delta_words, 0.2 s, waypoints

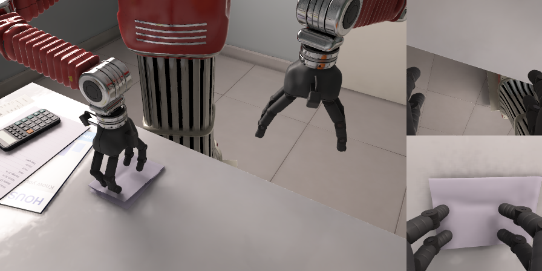R -175 587 586, 0 100 0, 49 0 87, 59, tips 18 -38 146, 18 38 146, -18 38 146, -18 -38 147. L 188 430 543, 0 100 0, -97 0 25, 126, tips 18 74 147, 18 -74 147, -18 -74 147, -18 74 147. Camera 620, 1 63 78, 100 -1 0

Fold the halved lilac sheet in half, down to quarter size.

R down 13 tipaway 0 open 1t500500500i500501500m500500500r500500500 L right 0t500500499i500500500m500500500r500500500
